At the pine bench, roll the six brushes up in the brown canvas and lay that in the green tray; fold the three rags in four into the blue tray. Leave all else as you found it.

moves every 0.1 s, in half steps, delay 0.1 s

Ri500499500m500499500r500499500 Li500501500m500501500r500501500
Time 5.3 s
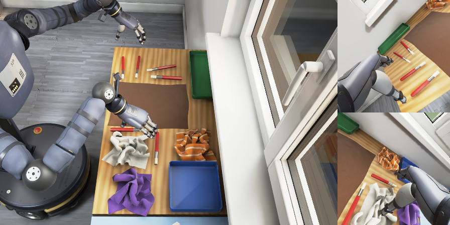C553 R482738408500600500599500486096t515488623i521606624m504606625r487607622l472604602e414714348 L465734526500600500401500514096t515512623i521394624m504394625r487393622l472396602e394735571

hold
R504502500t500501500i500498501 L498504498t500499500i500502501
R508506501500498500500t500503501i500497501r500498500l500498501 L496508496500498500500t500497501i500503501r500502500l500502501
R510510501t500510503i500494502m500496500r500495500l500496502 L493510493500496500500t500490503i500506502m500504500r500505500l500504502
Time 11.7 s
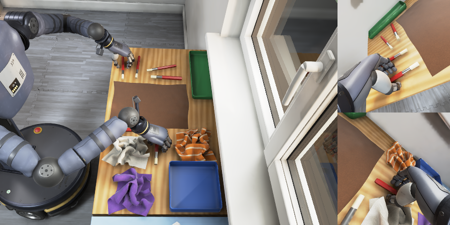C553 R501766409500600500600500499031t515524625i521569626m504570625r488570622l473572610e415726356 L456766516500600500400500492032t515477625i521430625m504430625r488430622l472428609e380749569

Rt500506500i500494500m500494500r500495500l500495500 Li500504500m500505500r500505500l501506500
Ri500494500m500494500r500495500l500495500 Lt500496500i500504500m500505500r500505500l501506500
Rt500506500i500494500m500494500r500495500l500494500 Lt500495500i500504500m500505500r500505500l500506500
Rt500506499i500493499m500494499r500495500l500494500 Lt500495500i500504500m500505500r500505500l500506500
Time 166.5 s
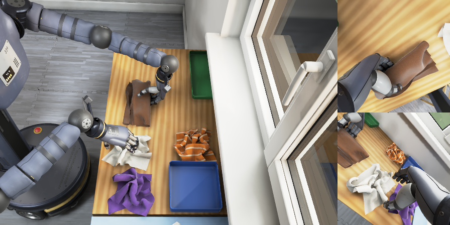C553 R466742392500600500598500519070t515504625i521589626m504589625r488590621l472591608e391701325 L485760462418558499442418500043t515482625i521424626m504425625r487424621l472422609e440710500

L512498501501500490500t500503500i500498500m500498500r500498500l500497500
L510498501501500490500
L510500501499500490500t500503500i500498500m500498500r500497500l500498500
L512500499499500488500r500498500
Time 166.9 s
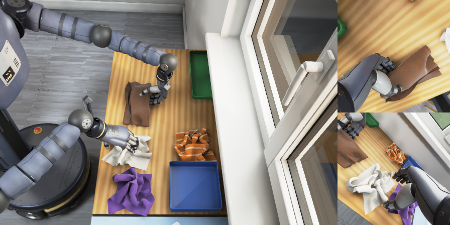C553 R466742392500600500598500519070t515504625i521589626m504589625r488590621l473591608e391701325 L488760462423564499436423499048t515485625i521421626m504422626r487421621l472419609e440710502

L512500501500500486500m500498500l500499500e500500520
L512500501500500486500
L512500501500500486500t500501500i500499500r500499500l500499500
L512502501500500486500
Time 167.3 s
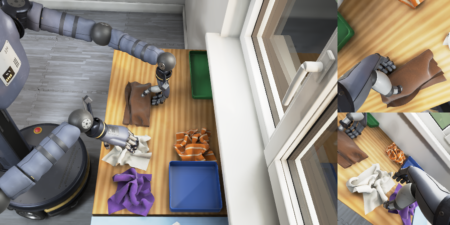C553 R466742392500600500598500519070t515504625i521589626m504589625r488590621l473591608e391701325 L491760462430571499429430499052t515486625i521420626m504420626r487420621l472417609e440710505

L512502501500500486500t500501500i500499500m500499500r500498500l500499500
L512502501498500486500t500501500i500499500
L512502501498500486500t500501500l500499500
L512502499500498486500
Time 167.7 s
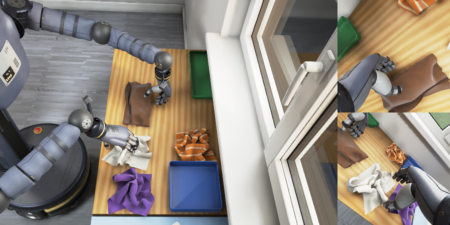C553 R466742392500600500598500519070t515504625i521589626m504589625r488590621l473591608e391701325 L494761462438578499422438499054t515487625i521419626m504419625r487418621l472416609e439712509

L510500499501500488500t500501500i500499500m500499500
L510500501501500488500
L510502501501500488500
L510502501499500490500
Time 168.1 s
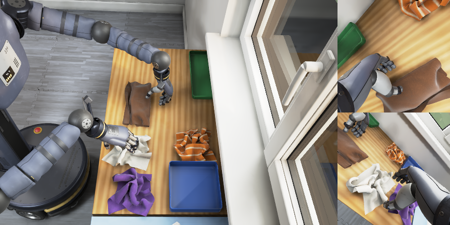C553 R466742392500600500598500519070t515504625i521589626m504589625r488590621l472591608e391701325 L497761462446584499416446499055t515488625i521418626m504418625r487418621l472415609e439713511

L510500501499500490500
L506500499
L502502500502500496500
hold
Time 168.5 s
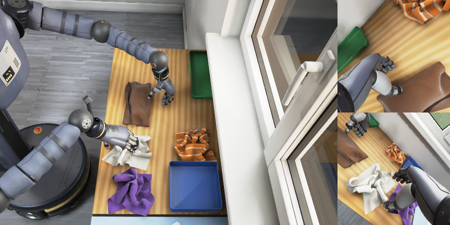C553 R466742392500600500598500519070t515504625i521589626m504589625r488590621l472591608e391701325 L499762462452588499412452499056t515488625i521418626m504418625r487418621l472415609e438714513

hold
hold
L498498500500500498500t500501500i500499500m500499500r500499500l500499500
L496496500500500496500t500504500i500497500m500497500r500496500
L494492501499500494500i500497500l501498500
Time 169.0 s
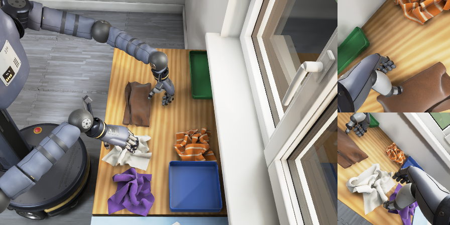C553 R466742392500600500598500519070t515504625i521589626m504589625r488590621l472591608e391701325 L499762462453588500412453499056t515488625i521418626m504418625r487417621l472415609e438714513

L490488501499500490500t500504500i500496500m500496500r500496500l500496500
L488486501499498488500t500504500i500496500m500496500r500497500l501498500
L488488501501498488500t500504500i500496500m500496500r500496500l500498500
L486490500501500488500t500504500i500496500m500496500r500496500l500496499
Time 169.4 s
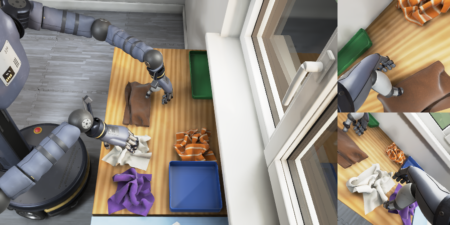C553 R466742392500600500598500519070t515504625i521589626m504589625r488590621l473591608e391701325 L497760462460591499409460499065t515493625i521413626m504413625r487413621l473411609e437715518

L484490498501500488500t500505500i500495500m500495500r500495500l499494498
L482492500501500488500r500496500e493500527
L478494500499500490500t500505500i500495500m500495500r500495500l500495498
L476496501499500490500t500504500
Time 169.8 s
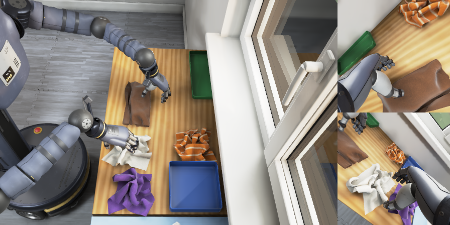C553 R466742392500600500598500519070t515504625i521589626m504589625r488590621l473591608e391701325 L494758462469595499405469498076t515498625i521408626m504408625r487407621l472406608e435716524

L476496499501500488500t500505500i500495500m500495500r500495500l500496498
L476498501501500488500m500496500
L476498501501500488500t500505500i500495500m500495500r500495500l500496498
L476498501501500488500
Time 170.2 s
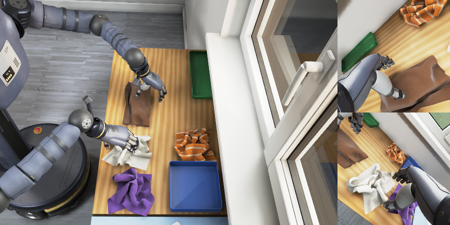C553 R466742392500600500598500519070t515504625i521589626m504589625r488590621l472591608e391701325 L489757462478597499403478498087t515504625i521402626m504402626r487402621l473403606e432718529

L476498499501500488500t500505499i500496499m500495500r500495500l499494497
L476496499501500488500
L476498499499500488500t500504499i500496499m500495500r500496500l499496498
L480500500499500490500l500498499
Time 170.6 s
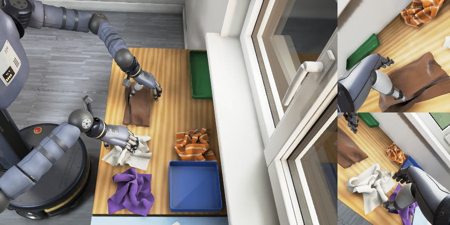C553 R466742392500600500598500519070t515504625i521589626m504589625r488590621l472591608e391701325 L484757462487599500401487498096t515510624i521399626m504397626r487396621l472398604e430720533

L482504500501500492500r501498500
L488512499501500494500
L492520499
L498522500
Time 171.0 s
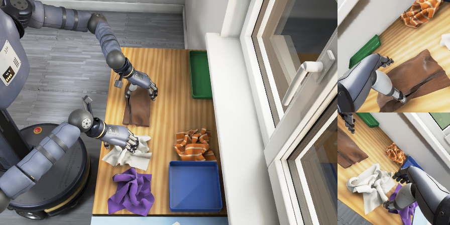C553 R466742392500600500598500519070t515504625i521589626m504589625r488590621l472591608e391701325 L481758462494600500400494498096t515512623i521396625m504394626r488394621l472396603e428722535

L500524500
L500524500
L500522500
L500516500
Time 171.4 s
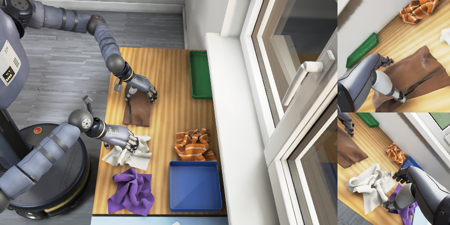C553 R466742392500600500598500519070t515504625i521589626m504589625r488590621l473591608e391701325 L480763462494600500400494498096t515512623i521396625m504394626r488394621l472396603e427724536

L500510500
hold
hold
hold
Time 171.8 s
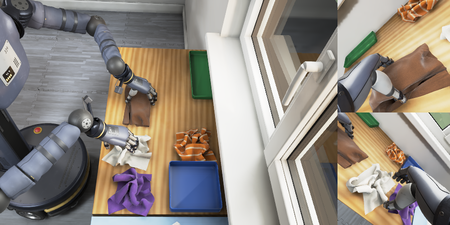C553 R466742392500600500598500519070t515504625i521589626m504589625r488590621l472591608e391701325 L481766462494600500400494498096t515512623i521396625m504394626r488394621l472396603e426725536

L498498500500500496500
L498498500499500492500
L496496500501500488500
L496494498500500484500e497498510
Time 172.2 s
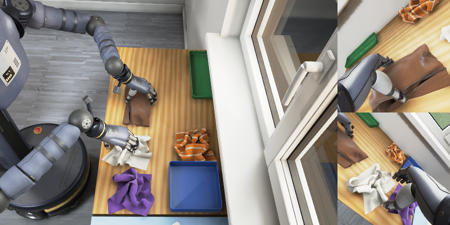C553 R466742392500600500598500519070t515504625i521589626m504589625r488590621l472591608e391701325 L480765462498600499400498498096t515512623i521396625m504394626r488394621l472396603e426725536

L494492499500502482500
L494492499500502480500
L493494495500500480500
L493494493500500482500
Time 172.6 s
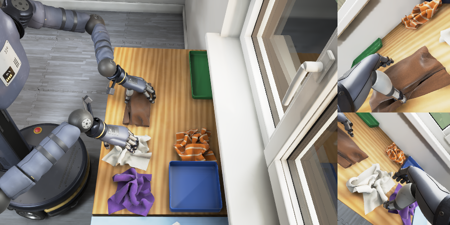C553 R466742392500600500598500519070t515504625i521589626m504589625r488590621l472591608e391701325 L480764461513599499401513499096t515512623i521396625m504394626r488394621l472396602e424726538

L493494489500500486500
L494496485501500488500
L494496483501500488500
L492496483501500490500
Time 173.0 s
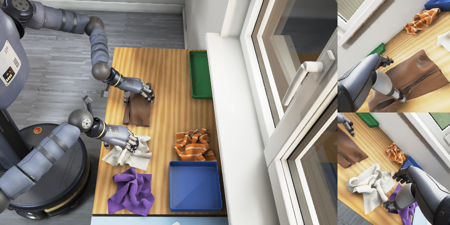C553 R466742392500600500598500519070t515504625i521589626m504589625r488590621l473591608e391701325 L479762458524597500403524499096t515512623i521396625m504394626r488394621l472396602e424728537

L492496483501500490500
L494496483499500492500
L496498480499500494500
L498500480
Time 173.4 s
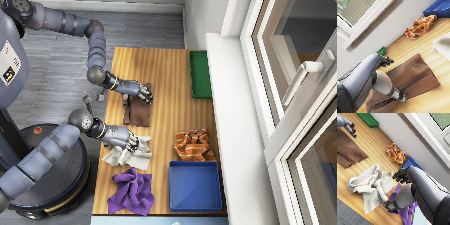C553 R466742392500600500598500519070t515504625i521589626m504589625r488590621l473591608e391701325 L478761454530595500405530499096t515512623i521396625m504394626r488394621l472396602e424730535

L498500482
L498500482
L500500482e508498483
L500500480e510496483
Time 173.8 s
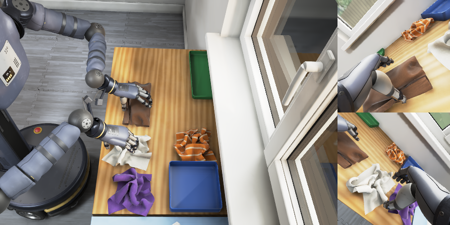C553 R466742392500600500598500519070t515504625i521589626m504589625r488590621l472591608e391701325 L477762450531595500405531499096t515512623i521396625m504394626r488394621l472396602e425731530

L498498480
L498500482
L498500482
L498500482
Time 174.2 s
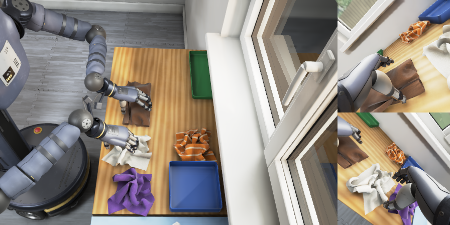C553 R466742392500600500598500519070t515504625i521589626m504589625r488590621l473591608e391701325 L477762446531595500405531499096t515512623i521396625m504394626r488394621l472396602e427731527

L498500482
L498500484
L499500488
L499500492
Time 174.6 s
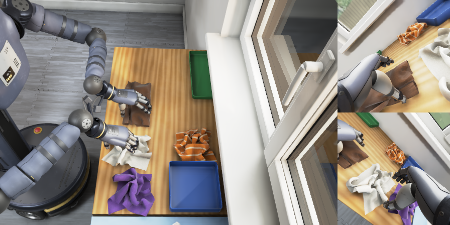C553 R466742392500600500598500519070t515504625i521589626m504589625r488590621l472591608e391701325 L477762442531595500405531499096t515512623i521396625m504394626r488394621l472396602e427731523

hold
hold
hold
L500494504
L501490510
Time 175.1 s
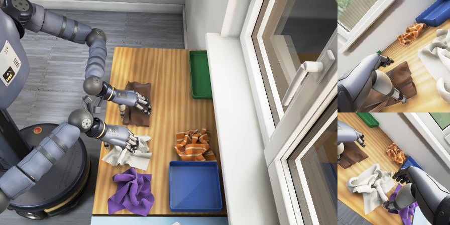C553 R466742392500600500598500519070t515504625i521589626m504589625r488590621l472591608e391701325 L477762442531595500405531499096t515512623i521396625m504394626r488394621l472396602e428732522

L502484518
L503480528
L504482540
L505486550e493482547
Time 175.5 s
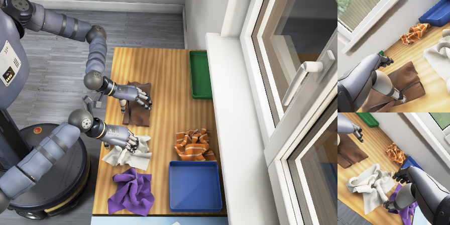C553 R466742392500600500598500519070t515504625i521589626m504589625r488590621l472591608e391701325 L477758447531595500405531499096t515512623i521396625m504394626r488394621l472396602e427730525

L509494559
L509496563
L507498564
L507500564
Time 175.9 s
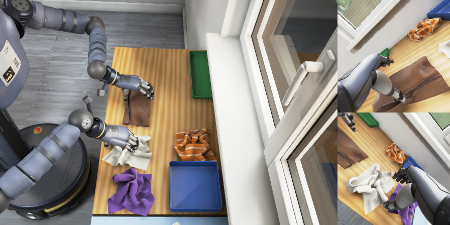C553 R466742392500600500598500519070t515504625i521589626m504589625r488590621l473591608e391701325 L479756460531595500405531499096t515512623i521396625m504394626r488394621l472396602e424727537

L506502556
L507502546e482482538
L503506530
L502512516
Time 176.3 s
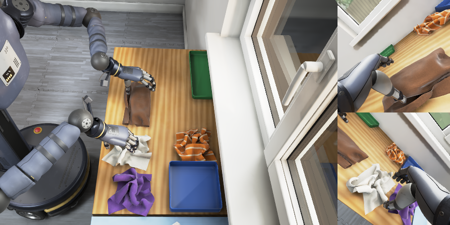C553 R466742392500600500598500519070t515504625i521589626m504589625r488590621l472591608e391701325 L481757471531595500405531499096t515512623i521396625m504394626r488394621l472396602e419724548

L501514506
L500516502
L500514500
L500510498
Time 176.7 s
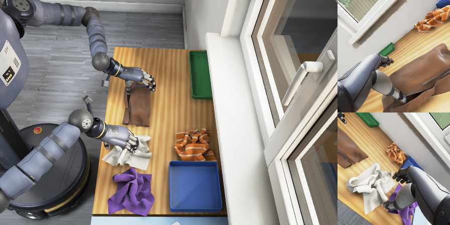C553 R466742392500600500598500519070t515504625i521589626m504589625r488590621l473591608e391701325 L481760472531595500405531499096t515512623i521396625m504394626r488394621l472396602e418724550

L500508498
L498506498
L496502496
L491500495
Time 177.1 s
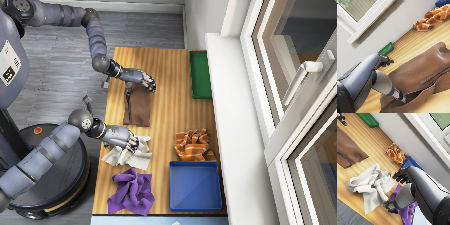C553 R466742392500600500598500519070t515504625i521589626m504589625r488590621l472591608e391701325 L480762472531595500405531499096t515512623i521396625m504394626r488394621l472396602e417725550

L489500493
L489500493
L489500493
L489500493
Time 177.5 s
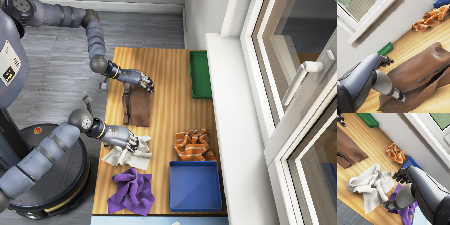C553 R466742392500600500598500519070t515504625i521589626m504589625r488590621l472591608e391701325 L478762471531595500405531499096t515512623i521396625m504394626r488394621l472396602e417726549

L491500491
L493500489
L493500489
L493498489
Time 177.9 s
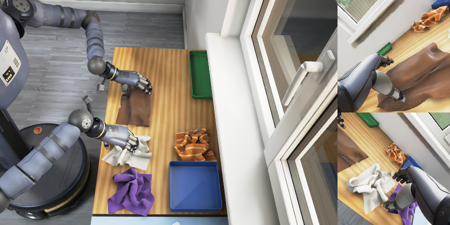C553 R466742392500600500598500519070t515504625i521589626m504589625r488590621l473591608e391701325 L476762468531595500405531499096t515512623i521396625m504394626r488394621l472396602e418727547

L493498489
L495500489
L495500489
L495500490
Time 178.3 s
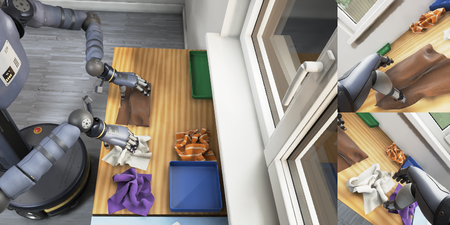C553 R466742392500600500598500519070t515504625i521589626m504589625r488590621l473591608e391701325 L475762466531595500405531499096t515512623i521396625m504394626r488394621l472396602e418728545

L493500491
L493500491
L495498492e509496493
L497500494e508496495
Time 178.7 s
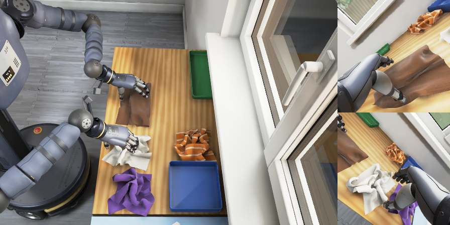C553 R466742392500600500598500519070t515504625i521589626m504589625r488590621l472591608e391701325 L474762464531595500405531499096t515512623i521396625m504394626r488394621l472396602e419729544

L500500498
hold
hold
hold
L500496500
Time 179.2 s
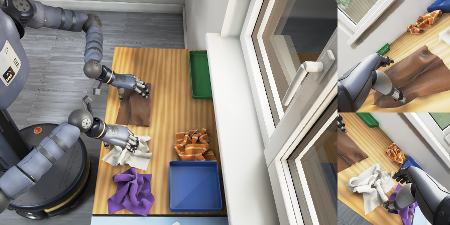C553 R466742392500600500598500519070t515504625i521589626m504589625r488590621l473591608e391701325 L474762463531595500405531499096t515512623i521396625m504394626r488394621l472396602e420729543

L498494498
L494488497502500496500
L491484495501500494500
L489482491501498494500
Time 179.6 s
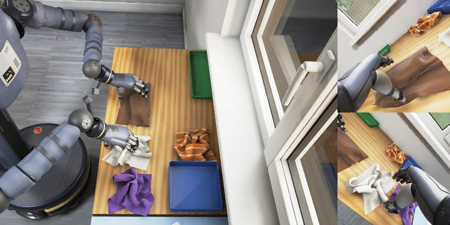C553 R466742392500600500598500519070t515504625i521589626m504589625r488590621l473591608e391701325 L473760463533594501406533499096t515512623i521396625m504394626r488394621l472396602e420729543

L485484490499500492500
L485488488499500492500
L487490489501500492500
L489494491
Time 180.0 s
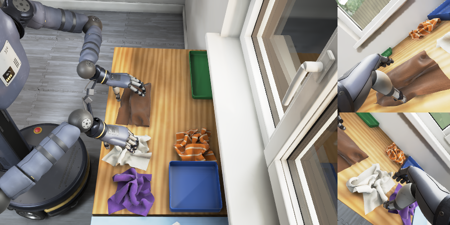C553 R466742392500600500598500519070t515504625i521589626m504589625r488590621l472591608e391701325 L470756461538592501408538498096t515512623i521396625m504394626r488394621l472396602e421730541

L493498493500500498500
hold
L498500500
hold
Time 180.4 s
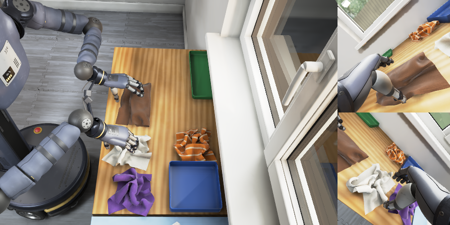C553 R466742392500600500598500519070t515504625i521589626m504589625r488590621l472591608e391701325 L469756459540592501408540499096t515512623i521396625m504394626r488394621l472396602e421730539

hold
Li500498499
Lt518492502i500494498m500497499r500499500
Lt548462497i502483492m500485497r499492498l499498499
Lt559431479i504467480m500473492r498484494l496494496
Lt537412460i505467476m500462482r496471484l492487490
